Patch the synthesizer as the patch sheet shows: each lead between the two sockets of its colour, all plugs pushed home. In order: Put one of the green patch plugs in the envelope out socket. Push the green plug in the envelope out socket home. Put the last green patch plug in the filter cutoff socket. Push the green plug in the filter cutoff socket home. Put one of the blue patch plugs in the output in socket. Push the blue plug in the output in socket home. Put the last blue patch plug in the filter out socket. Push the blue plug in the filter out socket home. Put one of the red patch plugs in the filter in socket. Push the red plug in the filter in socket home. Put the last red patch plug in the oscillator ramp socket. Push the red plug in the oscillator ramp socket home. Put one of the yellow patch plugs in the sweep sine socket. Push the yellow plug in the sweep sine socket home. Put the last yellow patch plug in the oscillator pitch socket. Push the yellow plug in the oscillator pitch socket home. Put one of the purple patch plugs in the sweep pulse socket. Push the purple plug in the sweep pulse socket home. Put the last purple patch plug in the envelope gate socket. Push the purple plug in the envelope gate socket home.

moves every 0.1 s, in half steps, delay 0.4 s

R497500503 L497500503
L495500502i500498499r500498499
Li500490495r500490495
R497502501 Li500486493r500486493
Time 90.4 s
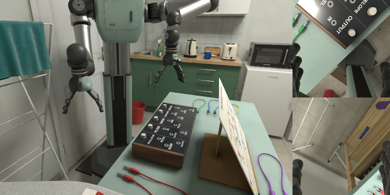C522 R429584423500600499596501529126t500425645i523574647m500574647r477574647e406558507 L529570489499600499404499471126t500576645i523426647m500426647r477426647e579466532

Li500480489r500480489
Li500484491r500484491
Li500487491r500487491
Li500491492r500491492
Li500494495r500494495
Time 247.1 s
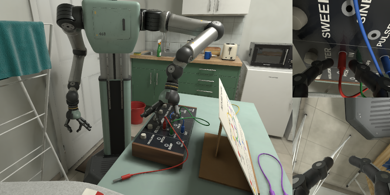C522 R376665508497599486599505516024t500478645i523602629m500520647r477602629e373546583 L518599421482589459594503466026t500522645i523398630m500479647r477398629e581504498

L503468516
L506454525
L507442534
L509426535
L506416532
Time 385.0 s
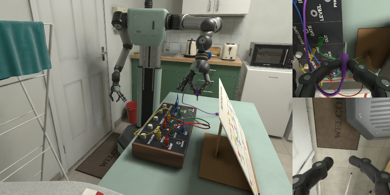C522 R423664642492599488598505479024t500478645i523602629m500520647r477602629e445547711 L556572451487591462591496459007t500518645i523423645m500494646r477415642e593495545

L447544465487468500500
L473576486492484499500
L491592501
L500578506498500499500
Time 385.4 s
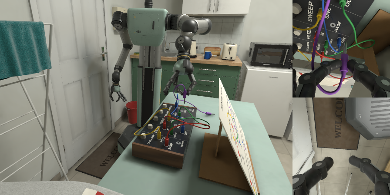C522 R423664642492599488598505479024t500478645i523602629m500520647r477602629e445547711 L536569436500585447600500500007t500518645i523423645m500494646r477415642e572498536

L501550504
L498526506t500490497m500513494
Lt500494498m500508497
Li500498499m500507497r500498499
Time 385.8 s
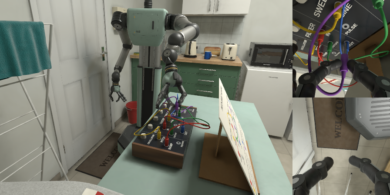C522 R423664642492599488598505479024t500478645i523602629m500520647r477602629e445547712 L529584431508581443599501515007t500518645i523423645m500494646r477415642e557507535

Li500497499
Li500496499r500497498
Li500497499r500496497
L501500504
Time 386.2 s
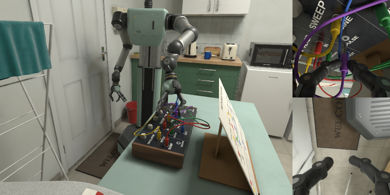C522 R423664642492599488598505479024t500478645i523602629m500520647r477602629e445547712 L529590431508581442599501515008t500519645i523423645m500493646r477415642e556511536

hold
L501500504
hold
hold
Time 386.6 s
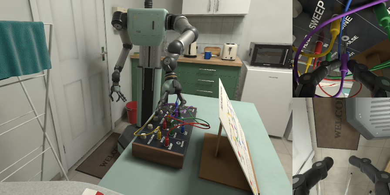C522 R423664642492599488598505479024t500478645i523602629m500520647r477602629e445547712 L529590431508581442599501515008t500518645i523419644m500493647r477413642e557511536

hold
L498508499503500503500
L499514496506500508500
L499512497
L499508502
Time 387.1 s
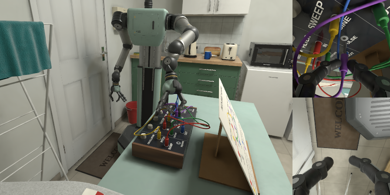C522 R423664642492599488598505479024t500478645i523602629m500520647r477602629e445547712 L530590431508581442599501515008t500518645i523419644m500493647r477413642e557511536

L499510504
L498512506
L496512505
L497512503
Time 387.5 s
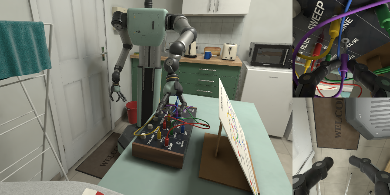C522 R423664642492599488598505479024t500478645i523602629m500520647r477602629e445547712 L530592430505583444599504515008t500518645i523419644m500493647r477413642e555511536

L499508504
hold
Lt500493498m500510496
Lt500494498i500502501m500508496r500497498
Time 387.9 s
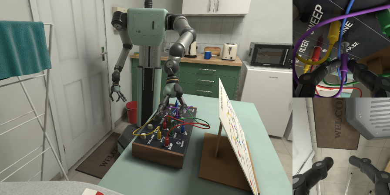C522 R423664642492599488598505479024t500478645i523602629m500520647r477602629e445547712 L530595430505583444599504515008t500518645i523418644m500493647r477413642e554512536

Li500501500r500496497
Lt500492497m500511495
L497502503t500491497i500502501m500513494r500497498e514512503
Lt500490497m500514494e519522507
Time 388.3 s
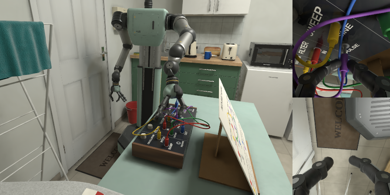C522 R423664642492599488598505479024t500478645i523602629m500520647r477602629e445547712 L530596430505583444599504515008t500518645i523418643m500493646r477413642e553513536

Lt500491497i500502501m500512494r500497498e522526510
Lt500490497i500502501m500514494e522526510
L497502503t500489496m500516493e519530511
Lt500488496m500517492e519528511
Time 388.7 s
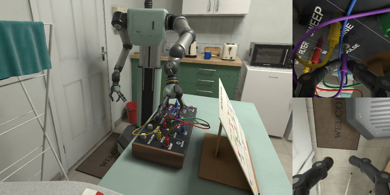C522 R423664642492599488598505479024t500478645i523602629m500520647r477602629e445547712 L530596430505583444599504515008t500518645i523420644m500493646r477414642e553514536

Le518524510
Le519528513
Le516530514
L497502503e514530513
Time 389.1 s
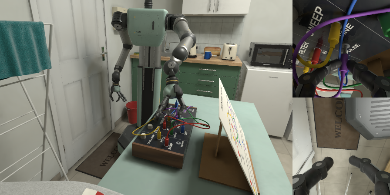C522 R423664642492599488598505479024t500478645i523602629m500520647r477602629e445547712 L530596430505583445599504516007t500518645i523422645m500493646r477414642e555519538

L495502502e512528515
Le510526514
Le509528516
L495500502e507528517
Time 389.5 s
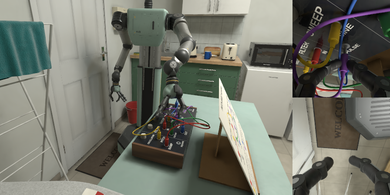C522 R423664642492599488598505479024t500478645i523602629m500520647r477602629e445547712 L530596430506583445599504516007t500518645i523422645m500493646r477414642e556525540

Lm500517491r500497498e503526516
L497502501t500490496i500497498m500513493r500496497
Lt500496498i500486493m500502497r500492494
Lt500501500i500486492m500491500r500486489
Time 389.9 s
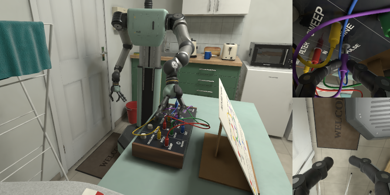C522 R423664642492599488598505479024t500478645i523602629m500520647r477602629e445547712 L530596430506583445599504516007t500518645i523422645m500493646r477414642e556531543

Lt500503500i500483489m500489500r500487490
L498498499504500501500m500489501
L501492496510502501500i500492493m500494501
L502484494515502501500t500502500
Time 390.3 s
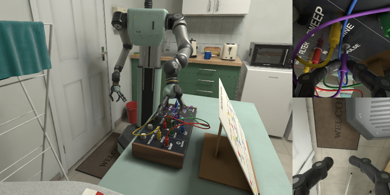C522 R423664642492599488598505479024t500478645i523602629m500520647r477602629e445547712 L530596430506583445599504516008t500518645i523414641m500492646r477412641e554535545

L503484497516500501500t500500501i500495496r500496497
L499488502510500501500t500499500
L500494506504500499500t500499500r500496497
Li500496496r500496496
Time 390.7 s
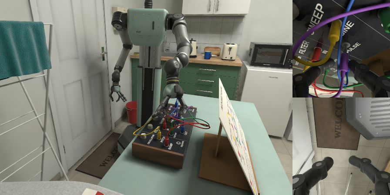C522 R423664642492599488598505479024t500478645i523602629m500520647r477602629e445547712 L530595429505586449599504515022t500520645i523405636m500481647r477404635e552532543

L500498506i500496496r500496497
hold
hold
hold
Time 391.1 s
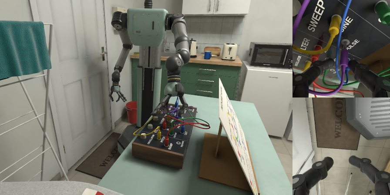C522 R423664642492599488598505479024t500478645i523602629m500520647r477602629e445547712 L531593428504589455599503515022t500521645i523401632m500481647r477401632e547524539

L501498504t500498500m500502500
L504498501t500495500m500505500
L503498503t500495500m500505500
Lt500495500m500505500
Lt500499500m500506500
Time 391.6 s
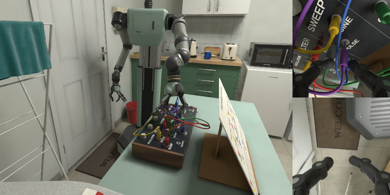C522 R423664642492599488598505479024t500478645i523602629m500520647r477602629e445547712 L531593429504589455599503515022t500520645i523401633m500481647r477398629e547524539

Lt500500499
Lm500507499
Lm500508499
Lt500499500m500508499
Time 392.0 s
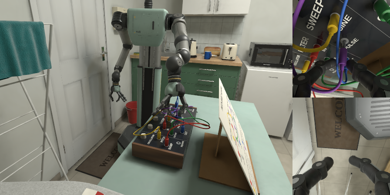C522 R423664642492599488598505479024t500478645i523602629m500520647r477602629e445547712 L531593428504589455599503516015t500517645i523401633m500484647r477398629e547523539

Lm500504499
Lt500490497i500497498m500515493r500502502
Lt500478491i500500499m500530483r500506505
Lt500469484i500503502m500543469
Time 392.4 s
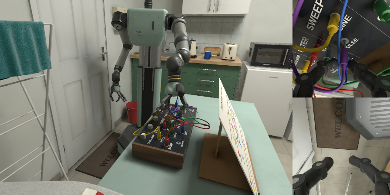C522 R423664642492599488598505479024t500478645i523602629m500520647r477602629e445547712 L531593428504589455599503515014t500519645i523401633m500488648r477398629e547523539

Lt500469482i500506505m500542467r500506505
Lt500476487i500506505m500532477r500506505
L501500511t500475485i500507505m500534473r500507505
Li500507505m500534474r500507505
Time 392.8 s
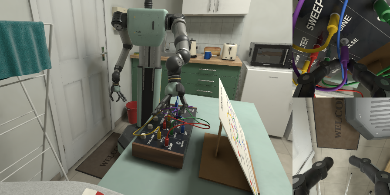C522 R423664642492599488598505479024t500478645i523602629m500520647r477602629e445547712 L531593428504589455599503515000t500514644i523401632m500497644r477401632e547523539

L499500510t500496499i500492494m500507498r500492494
Lt500485493i500495496m500522487r500495496
Lt500475485i500499499m500535472r500498498
Lt500499500i500494495m500501500r500494495
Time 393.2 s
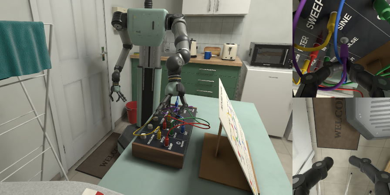C522 R423664642492599488598505479024t500478645i523602629m500520647r477602629e445547712 L531593428504589455599503516000t500511642i523408638m500499643r477408638e547523539

L501502511t500488495i500497498m500517491r500494495
L499502515t500478488i500503502m500531478r500496497
L499506516t500473484i500506504m500536471r500503503
L499512515i500506505r500506505
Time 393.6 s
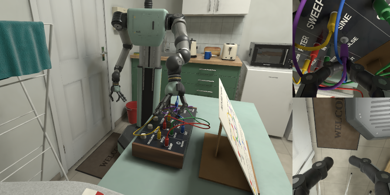C522 R423664642492599488598505479024t500478645i523602629m500520647r477602629e445547712 L531593428504589455599503516000t500511643i523405636m500499643r477408638e547523539

L500516513t500493498i500494495m500510496r500496497
L499518515t500483491i500498498m500525484r500497497
L499522515t500474484i500502501m500536471r500499499
L499526515t500473484i500507505r500506504
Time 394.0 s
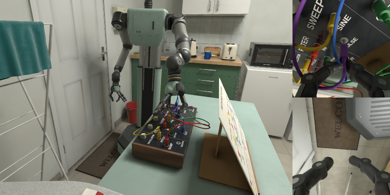C522 R423664642492599488598505479024t500478645i523602629m500520647r477602629e445547712 L531592428504589454599504516000t500511643i523407636m500499643r477404635e549525540

L499530515i500507504m500536472
L499528516i500507504r500507505
L498526518i500507504r500507504
L498528518i500506504r500507504
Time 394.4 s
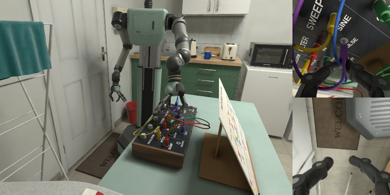C522 R423664642492599488598505479024t500478645i523602629m500520647r477602629e445547712 L531593428504589454599504516000t500511643i523406636m500499643r477403634e548525540

L498532518i500506503r500507504
L499536521i500507503m500535473r500507504
L499536521i500506503r500507504
L498534523
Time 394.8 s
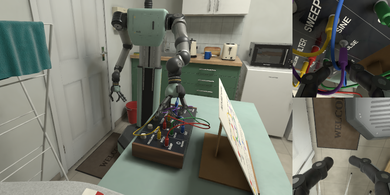C522 R423664642492599488598505479024t500478645i523602629m500520647r477602629e445547712 L531595428504588454599504516000t500511643i523414641m500499643r477412640e548525540

L498530523
L498530525
L498528525
hold
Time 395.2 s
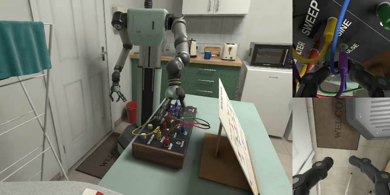C522 R423664642492599488598505479024t500478645i523602629m500520647r477602629e445547712 L532598428504589454599504516000t500511643i523421644m500499643r477420644e547525540

hold
L500520525t500474485m500534474
L500512525t500483491i500493496m500523485r500493496
Lt500498498i500486492m500500498r500486492
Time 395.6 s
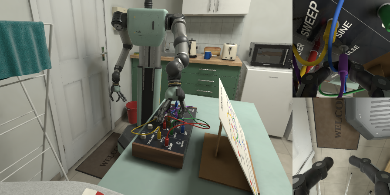C522 R423664642492599488598505479024t500478645i523602629m500520647r477602629e445547712 L531599428504588453599504516000t500511643i523422645m500499643r477421645e546524540

L498512525t500508501i500481489m500484503r500479486
L497504522t500509502i500483489m500481504r500482487
L493494519t500510502i500487491m500480504r500488491
L495480507t500508502m500487502
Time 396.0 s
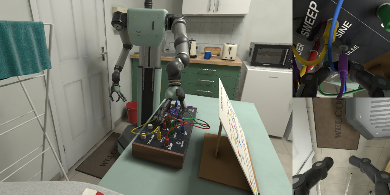C522 R423664642492599489598505479024t500478645i523602629m500520647r477602629e445547712 L531598428504589454599504516000t500512643i523419644m500499643r477419644e547525540

L499478502t500503501m500496501
L497480501t500499500
L497480501t500498500m500502500
L497486503m500502499
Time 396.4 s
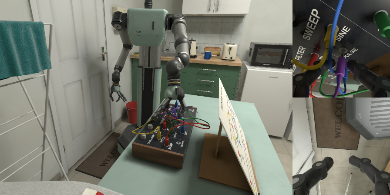C522 R423664642492599488598505479024t500478645i523602629m500520647r477602629e445547712 L531597430504589455599503515021t500520645i523400631m500481647r477398630e547526540

Lm500502499
hold
L498498506m500502500
hold
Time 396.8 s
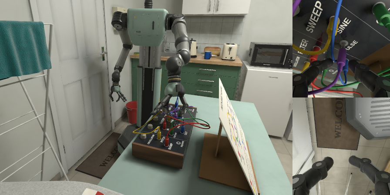C522 R423664642492599488598505479024t500478645i523602629m500520647r477602629e445547712 L531594429504589455599503516024t500521645i523398629m500479647r477397629e548524540

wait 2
L496500505
Lm500499500
L498498506
hold
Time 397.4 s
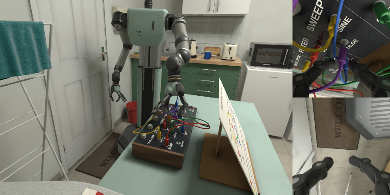C522 R423664642492599488598505479024t500478645i523602629m500520647r477602629e445547712 L531593429504589455599503516020t500520645i523398629m500482646r477397629e548524539

hold
hold
Lm500498501
hold
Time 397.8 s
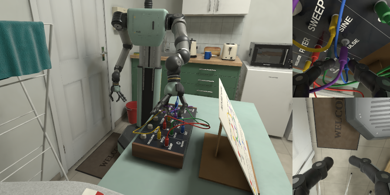C522 R423664642492599488598505479024t500478645i523602629m500520647r477602629e445547712 L531593429504589455599503515020t500520645i523398629m500482646r477397629e547524539

hold
Lm500499500
hold
hold
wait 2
